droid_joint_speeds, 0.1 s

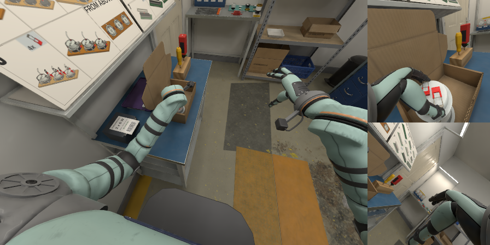R joints 34 41 -14 132 41 -76 55, 528 -152 265, 60 21 -77, 72 26 64, 81, tips 13 -10 103, 18 89 104, 3 90 105. L joints 33 12 -15 108 18 -119 132, 569 203 116, 51 -17 -84, -40 -91 -6, 65, tips 12 -1 105, 18 -78 106, 3 -80 105. Torso joints 230. Base. Camera 141 21 563, 53 19 -82, 27 -96 -4

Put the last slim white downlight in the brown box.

[0.00, 0.00, 0.00, 0.00, 0.00, 0.00, 0.00, 0.00, 0.000, 0.000, 0.000, 0.000, 0.000, 0.000, 0.000, 0.000, 0.000, 0.47, 0.33, -0.09, -1.09, 0.19, 1.12, -0.34, 0.38, 0.017, 0.001, -0.001, 0.000, 0.000, 0.000, 0.000, 0.000, 0.000, 0.001, 0.000, 0.000, 0.00]
